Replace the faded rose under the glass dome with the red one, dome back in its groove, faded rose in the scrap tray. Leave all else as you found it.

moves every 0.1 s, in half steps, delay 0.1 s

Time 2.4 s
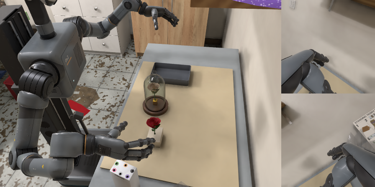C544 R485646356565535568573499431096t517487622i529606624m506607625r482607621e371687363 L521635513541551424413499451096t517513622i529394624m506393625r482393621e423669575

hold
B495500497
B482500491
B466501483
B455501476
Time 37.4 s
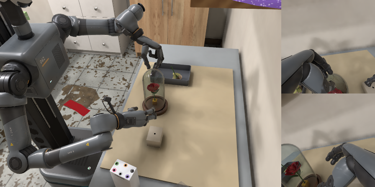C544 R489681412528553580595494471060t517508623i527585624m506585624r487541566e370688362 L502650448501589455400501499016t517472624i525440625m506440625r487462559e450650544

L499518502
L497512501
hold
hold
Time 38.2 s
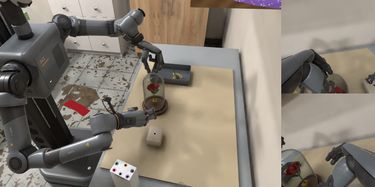C544 R489681412528553580595494470060t517508623i527585624m506585624r487541566e370688362 L502655448501589455400501499016t517473624i525440625m506440625r487462559e449652545

L501498503
L503498504
L503498504
L500498504
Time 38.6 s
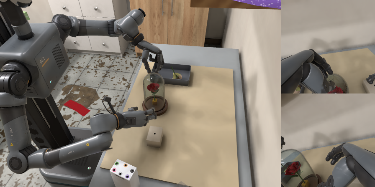C544 R489681412528553580595494470060t517508623i527585624m506585624r487541566e370688362 L502655448501589455400501499016t517473624i525440625m506440625r487462559e449652545

hold
L499498502
L500502500
L500506500
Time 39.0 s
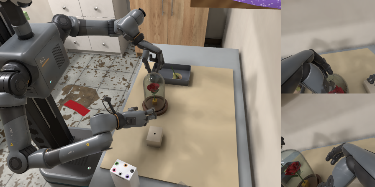C544 R489681412528553580595494470060t517508623i527585624m506585624r487541566e370688362 L502655449501589455400501499016t517473624i525440625m506440625r487462559e448652546

L499508502
L499508502
L499506502
L500504500
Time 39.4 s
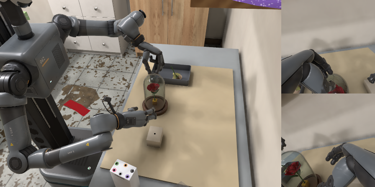C544 R489681412528553580595494470060t517508623i527585624m506585624r487541566e370688362 L502657449501589455400501499016t517472624i525440625m506440625r487462559e448653546

L500504500
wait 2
L499506502t501487497i499507498m500506498
Lt499500500i500501500m500501500
L501506503502500501500t500501500i500499500m500499500
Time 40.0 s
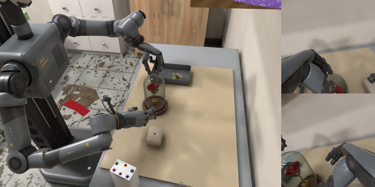C544 R488681412528553580595494470060t517508623i527585624m506585624r487541566e370688362 L502658449502589454400501499018t518473624i525439625m506439625r487462559e448653546

Lt500501500i500498500m500498500
Lt500501500i500498500m500498500
L500500500t500502500i500498500m500497500
L498486504t499508499i501490499m500490499r500499503
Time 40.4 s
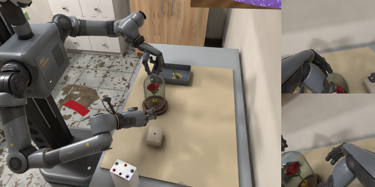C544 R489681412528553580595494470060t517508623i527585624m506585624r487541566e370688362 L502658449501589455400501499022t518475624i525436625m506437625r487462559e448653546

L498472508t499512500i502484499m500485500r500499504
L499460515t499515500i502482500m500482500r500499505
L500454522t500511500i501487500m500486500r500499504e503488504
L500452536t500505500r500498504e497486514
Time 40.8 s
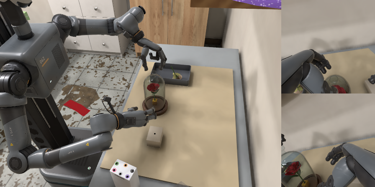C544 R489681412528553580595494471060t517508623i527585624m506585624r487541566e370688362 L502652451501589455400501499052t517488624i527419625m506421625r487461563e448651547

L498456548e491484527
L499456564e483484538
L499460573e478486545
L497464568e478488540
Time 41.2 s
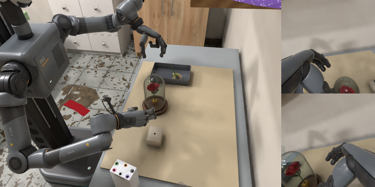C544 R489681412528553580595494471060t517508623i527585624m506585624r487541566e370688362 L502642463501589455400501499060t517491624i527415625m506415625r487460567e446648552

L498470557
L499478542
L500486527
L500492513
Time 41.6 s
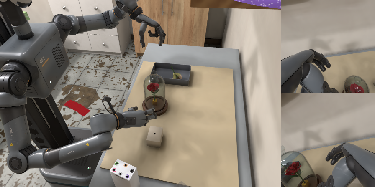C544 R489681412528553580595494471060t517508623i527585624m506585624r487541566e370688362 L502637474501589455400501499060t517491624i527415625m506415625r487460567e442646560

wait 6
L500500500
hold
hold
Le496490507
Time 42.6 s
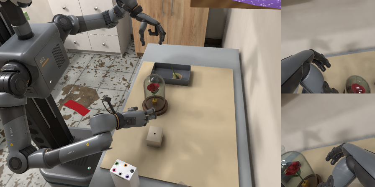C544 R489681412528553580595494470060t517508623i527585624m506585624r487541566e370688362 L502636475501589455400501499060t517491624i527415625m506415625r487460567e441645561

Le491462522
L500500500e482440536
Le482438531
Re500504504 Le479436528
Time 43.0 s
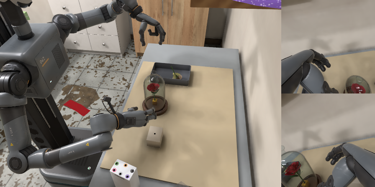C544 R489681412528553580595494470060t517508623i527585624m506585624r487541566e370688362 L502636475501589455400501499060t517491624i527415625m506415625r487460567e440638565

Re497502505 Le479438523
Le480440517
Le479444514
Le481448511
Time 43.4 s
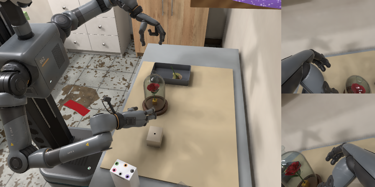C544 R489681412528553580595494470060t517508623i527585624m506585624r487541566e370689363 L502636475501589455400501499060t517491624i527415625m506415625r487460567e435625570

Lt500498500i500501500m500501500e480448508
L503508508496500498500t500493500i499506500m500506500
L506518519494498495500t500487500i499512500m500512500e473490518
L512534530489498490500i499512500m500512500
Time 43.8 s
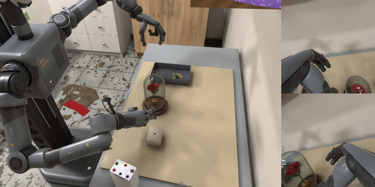C544 R489681412528553580595494470060t517508623i527585624m506585624r487541566e370689363 L502638477503588453400503498048t517485624i527421625m506421625r487460567e430615573

L516546544484496487500t500495499i500502499m500502499
L520560555480496486500t501481495i499509498m500508497r500500497
L523568561478496482500t500499500i500502500m500502500r500501500
L526572564476494481500t501491498i499506499m500507499r500500499
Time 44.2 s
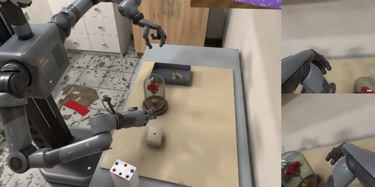C544 R489681412528553580595494471060t517508623i527585624m506585624r487541566e370689363 L506648485512582444401512495027t517472622i526429624m506429623r487460565e421616579

L526572564476494481500t500508502i500498501m500498502r500500502
L526574564477494479500m500498501
L525572562479494480500r500500501e488508505
L527574554476494481500e503524504
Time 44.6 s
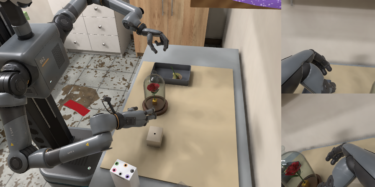C544 R489681412528553580595494471060t517508623i527585624m506585624r487541566e370689363 L512663499526569432404524488031t517477623i526429624m506429625r487460567e411616583

L530578542474494480500e518548500
L528582525476494481500
L525574508479494483500
L520558496483494485500
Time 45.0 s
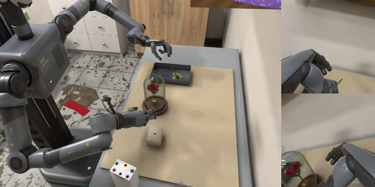C544 R489681412528553580595494470060t517508623i527585624m506585624r487541566e370689363 L518679506537552423409535479033t517478623i526428625m506428625r487460567e414625583

L514540489487496489500
L509522491494498495500
hold
hold
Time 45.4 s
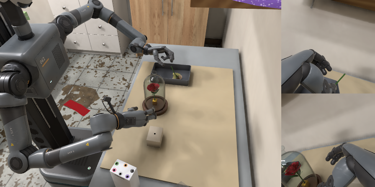C544 R489681412528553580595494470060t517508623i527585624m506585624r487541566e370689363 L521687504542543420411539475033t517478623i526428625m506428625r487460567e418636581

hold
L507504490496500500500t500495500i500505500m500505500
L515508479492502498500
L522512471490502497500t500495500i500505500m500505500
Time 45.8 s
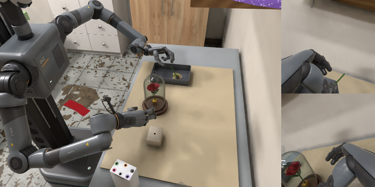C544 R488681412528553580595494470060t517508623i527585624m506585624r487541566e370689363 L522687503542541419412539474029t517476624i526431625m506431625r487460567e419638581

L522512466492502498500t500496500i500505500m500505500
L519514467t500497500i500505500m500505500
L514514471498500499500t500497500i500505500m500505500
L512512477t500496500i500505500m500505500
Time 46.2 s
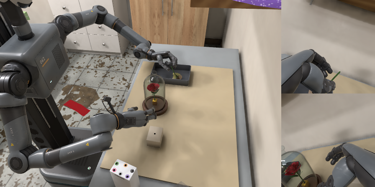C544 R489681412528553580595494470060t517508623i527585624m506585624r487541566e370689363 L527691495541537417412539473017t517471624i525438625m506438625r487460567e425646576

L510510480t500496500i500505500m500505500
L505506489t500496500i500505500m500505500
Lt500496500i499505500m500505500
Lt500496500i499505500m500505500
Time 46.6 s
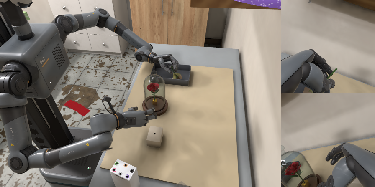C544 R489681412528553580595494470060t517508623i527585624m506585624r487541566e370689363 L528692493541536417412539473008t517467624i524443625m506443625r487460567e426648574

Lt499496500i499505500m500505500
Lt499495500
Lt500495500
Lt501497499i500503499m500503498
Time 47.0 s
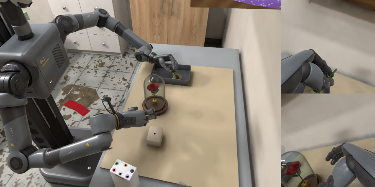C544 R489681412528553580595494470060t517508623i527585624m506585624r487541566e370689363 L528692493541537417412539473000t517462624i524448625m506447626r487460567e426648574

Lt501491496i500506497m500507496r500500498
Lt502485493i499509496m500510494r500500497
Lt502484493
Lm500506497r500500497
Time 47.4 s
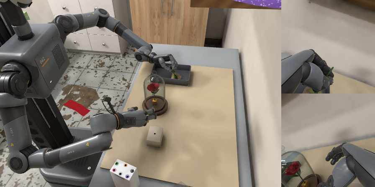C544 R489681412528553580595494470060t517508623i527585624m506585624r487541566e370689363 L528692493541537417412539473000t516459622i524450624m506452622r487460565e426648574

Lr500500497
Lr500500497
Lr500500497
Lr500500497
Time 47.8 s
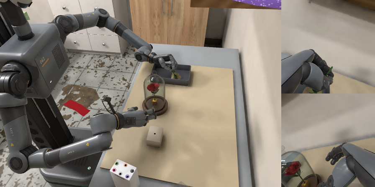C544 R489681412528553580595494470060t517508623i527585624m506585624r487541566e370689363 L528692493541537417412539473000t517459622i524450624m506452623r487460561e426648574

hold
Lt502489496i499507497m500503498r500499497
Lt501494498i500504499m500501500
Lt501499499i500499500m500497501r500500501
Lt500508500i501489501m500488501r500501505
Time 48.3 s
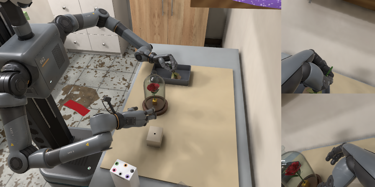C544 R489681412528553580595494470060t517508623i527585624m506585624r487541566e370689363 L528692493541537417412539473000t516459622i524449624m506452623r487459557e426648574

Lt500514501i501484501m500484501r500501508
Lt500514501i501485500m500485501r500500507
Lt500509501m500491501r500500505
hold
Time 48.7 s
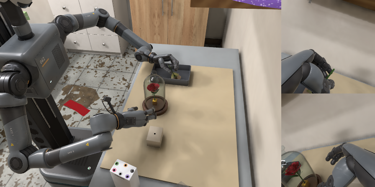C544 R489681412528553580595494470060t517508623i527585624m506585624r487541566e370689363 L528692493541537417412539473018t517471623i525435625m506437624r487460564e426648574

Lt500500501i500499500r500500501
Li500501500
Li500501500
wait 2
L496500503496502498500
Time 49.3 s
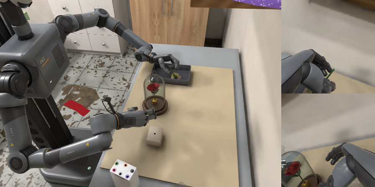C544 R489681412528553580595494470060t517508623i527585624m506585624r487541566e370689363 L528692493541537417412539473024t517473624i525433624m506433625r487460567e426648574

L494500508493504496500
L491498513490504497500
L488498514488504496500
L490500511491504496500
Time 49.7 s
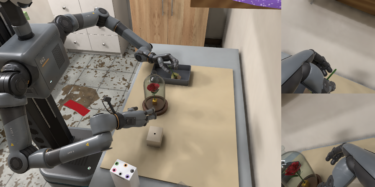C544 R489681412528553580595494470060t517508623i527585624m506585624r487541566e370689363 L527691495540531414412539473024t517473624i525433624m506433625r487460567e426647574

L494500508495504497500
L496498503
L497498501498500499500
hold
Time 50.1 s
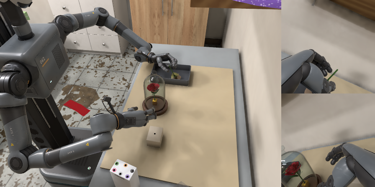C544 R489681412528553580595494470060t517508623i527585624m506585624r487541566e370689363 L525691496539527412412540474024t517473624i525433624m506433625r487460567e426647575

L500500500
Lt500496500i500502500m500503500
Lt500494500i500504500m500505500
Li500504500m500505500
Lt500494500i500505500m500505500
